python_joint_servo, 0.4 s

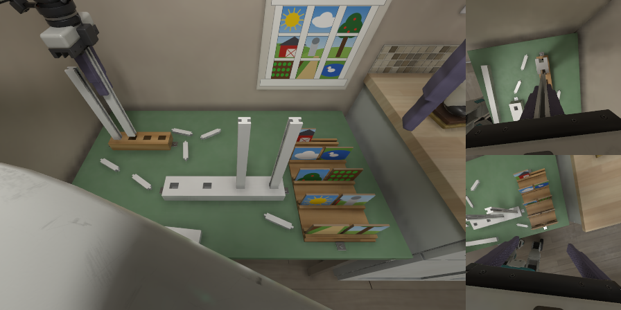R joints 132 38 -104 100 -56 98 -120, 406 -172 1165, 0 0 -100, 0 -100 0, 128. L joints 117 75 -115 74 -84 93 -68, 442 565 1001, 0 0 -100, 92 40 0, 19. Torso joints 380. Base. Head 24 53. Camera 138 30 1341, 55 24 -80, 41 -91 0
right.servo_j([2.304, 0.671, -1.808, 1.740, -0.975, 1.709, -2.098])
right.gripper.move(0.128)
left.servo_j([2.036, 1.304, -2.002, 1.292, -1.461, 1.620, -1.194])
left.gripper.move(0.019)
torso.move(0.380)
base.move(0.000, 0.000, 0.000)
head.move(0.419, 0.926)

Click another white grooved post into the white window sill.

right.servo_j([2.304, 0.671, -1.808, 1.740, -0.975, 1.710, -2.098])
left.servo_j([2.125, 1.331, -2.041, 1.630, -1.439, 1.633, -0.886])
left.gripper.move(0.000)
